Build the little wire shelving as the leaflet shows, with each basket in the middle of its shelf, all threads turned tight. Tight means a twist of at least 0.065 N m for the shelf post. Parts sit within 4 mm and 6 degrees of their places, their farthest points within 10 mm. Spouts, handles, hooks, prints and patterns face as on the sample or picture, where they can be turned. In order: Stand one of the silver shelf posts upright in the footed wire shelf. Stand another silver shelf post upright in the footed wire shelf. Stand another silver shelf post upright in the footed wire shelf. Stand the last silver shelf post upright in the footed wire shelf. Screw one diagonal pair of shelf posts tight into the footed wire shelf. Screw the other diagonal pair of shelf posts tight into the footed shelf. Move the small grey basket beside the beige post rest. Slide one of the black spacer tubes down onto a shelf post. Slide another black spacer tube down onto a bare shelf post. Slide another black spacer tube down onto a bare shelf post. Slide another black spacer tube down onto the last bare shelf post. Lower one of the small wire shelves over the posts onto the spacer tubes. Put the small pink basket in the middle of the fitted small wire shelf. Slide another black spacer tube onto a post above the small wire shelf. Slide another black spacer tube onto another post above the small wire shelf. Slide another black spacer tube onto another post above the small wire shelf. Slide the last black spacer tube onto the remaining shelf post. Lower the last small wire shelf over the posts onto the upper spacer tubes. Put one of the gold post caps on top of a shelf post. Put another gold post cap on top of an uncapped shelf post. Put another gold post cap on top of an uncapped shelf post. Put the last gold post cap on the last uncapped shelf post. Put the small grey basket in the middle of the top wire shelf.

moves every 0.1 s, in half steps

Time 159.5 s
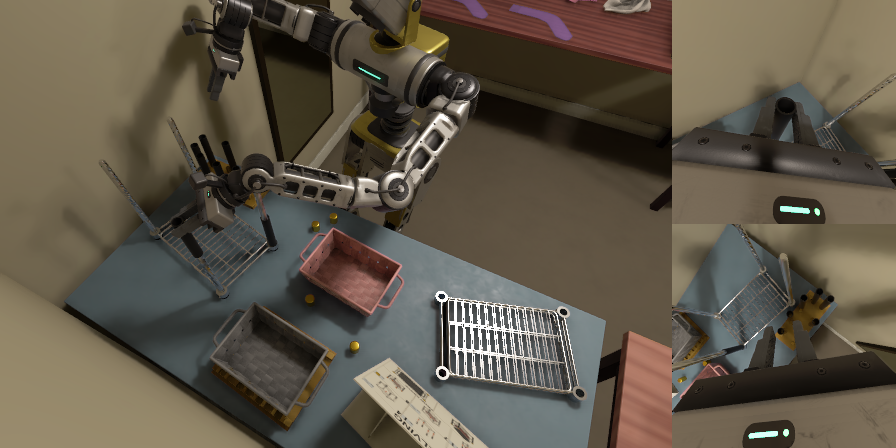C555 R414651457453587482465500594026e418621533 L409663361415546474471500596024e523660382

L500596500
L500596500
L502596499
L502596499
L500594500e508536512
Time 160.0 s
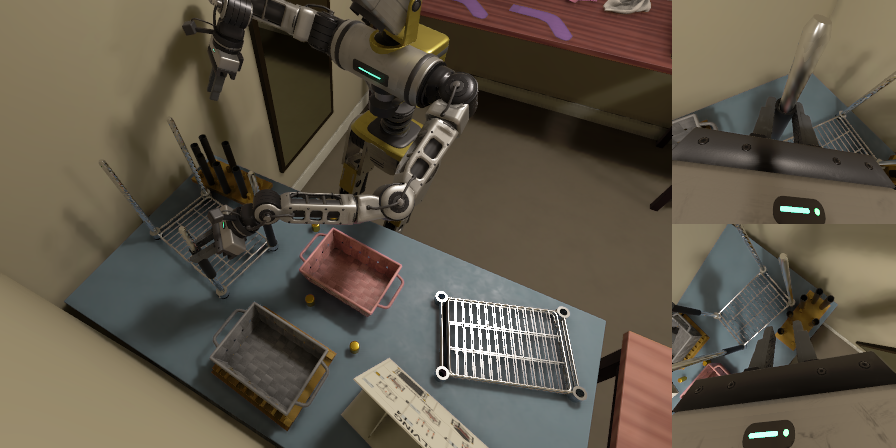C555 R414651457453587482465500594026e418621533 L409690360415546474471500596024e526674385

L500590500e504530513
L500584500e501528516
L501570502
L501552502
L500534500
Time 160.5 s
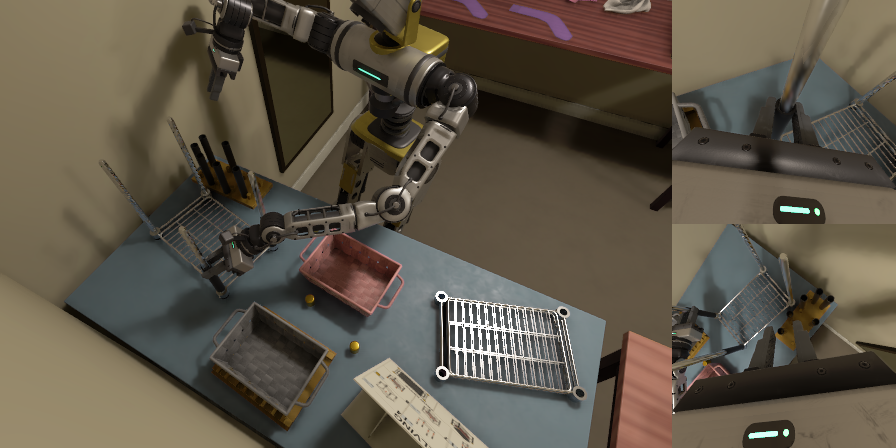C555 R414651457453587482465500594026e418622533 L409708360415546474471500596024e526681389

L500522500
L500512500
hold
hold
L502502499500500500510
L502502499500500500509
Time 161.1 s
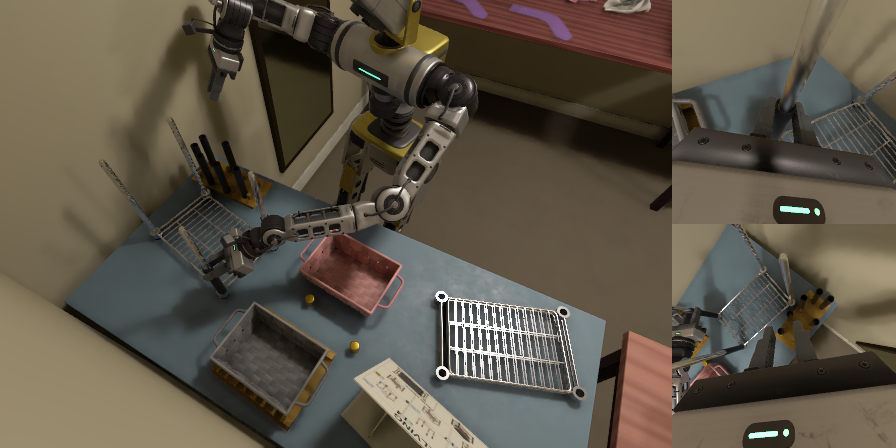C555 R415651457453587482465500594026e418622533 L409712361415546474471500596033e526682390

hold
hold
hold
hold
R501514498 L513492502
R500530494 L527484509
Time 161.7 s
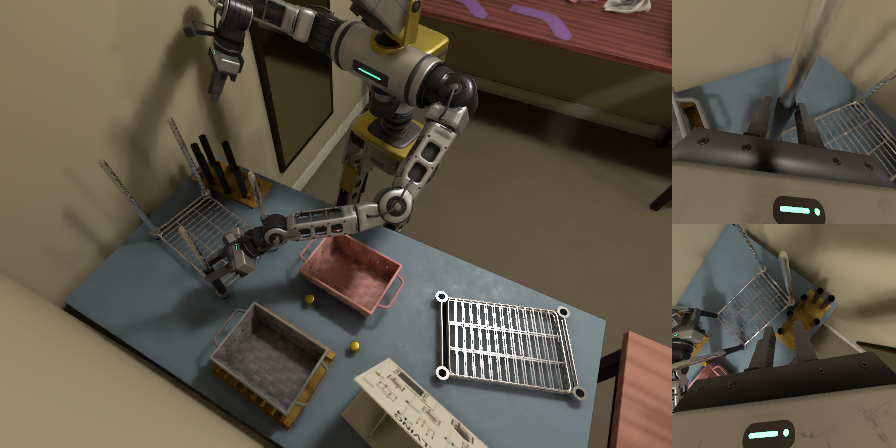C555 R414653457453586482465500594026e418622533 L411710361415546474471500596033e527683389

R501550489499500504500 L543478513
R500566485496502509507 L556476513501500496500
R498580480494502514500 L570486503506498484500
R498588478493504521500 L579498492510496470500
R497590476493504527500e486526465 L580510483512496463500
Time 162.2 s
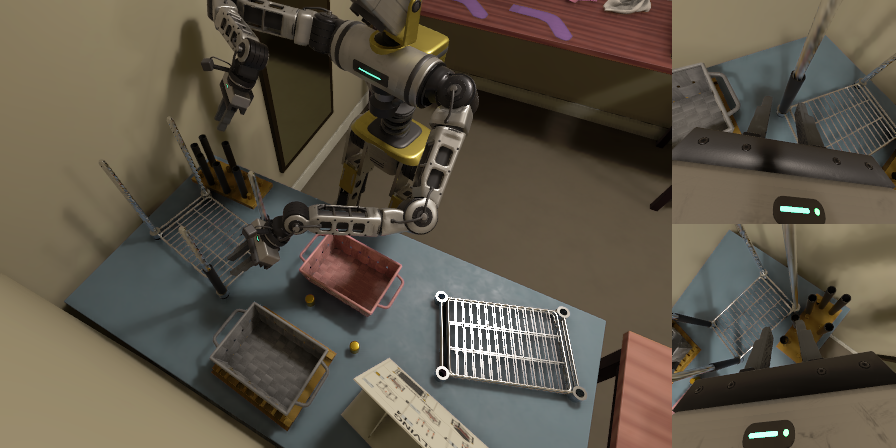C555 R414673452441578480467499594033e416629529 L429707362423559475469500595033e541684382

R497590476490504530500e488528451 L576516481512498463500
R498590480489504526500e490536449 L560512483509498474500
R499588484491504521500 L540506488504498486500
R499580488494502516500 L519502495
R498568492495500512500
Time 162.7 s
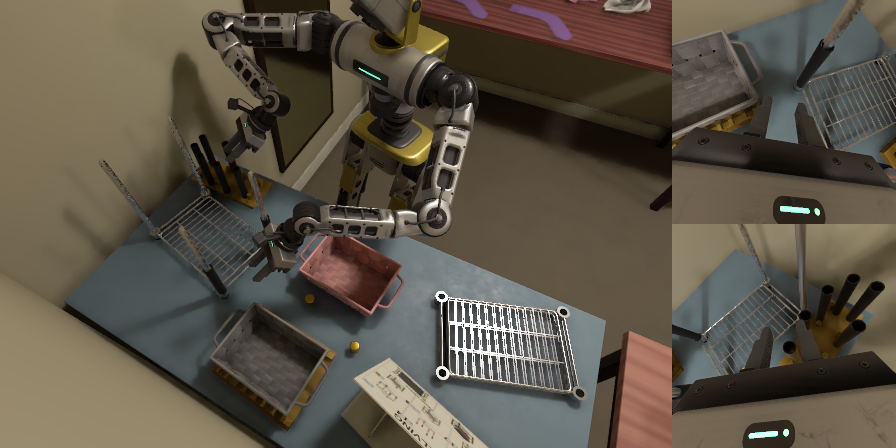C555 R414695447427564477470500595033e413639516 L441709359434572477467500595033e548681377

R499550496
R499532498
R500516500
hold
hold
hold
